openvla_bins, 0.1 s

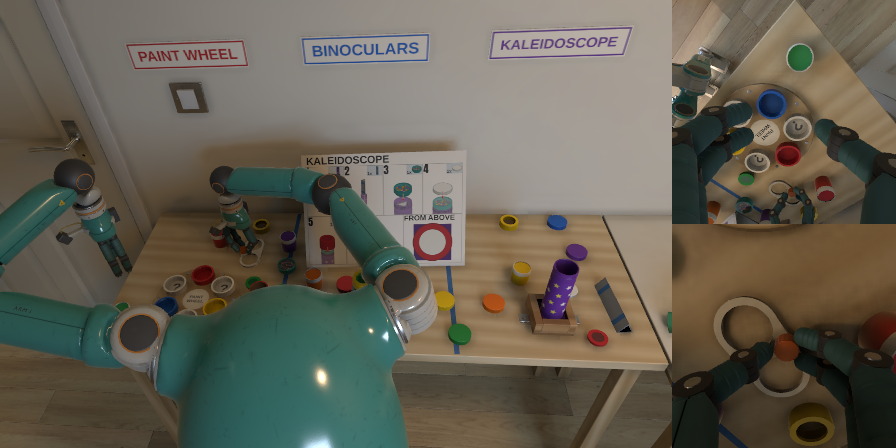R -259 65 1398, 8 74 67, -83 -32 46, 17, tips 0 -18 145, 12 16 147, -12 16 147. L -496 83 1132, 7 75 66, -59 -50 63, 50, tips 0 34 145, 12 -33 146, -12 -33 147. Base. Camera 984, -7 -74 -67

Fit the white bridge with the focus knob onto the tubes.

128 128 128 128 128 128 0 128 128 128 128 126 128 128 126 128 128 128 128 128 128 128 103 128 128 128 128 128 128 128 128 128 128 128 128
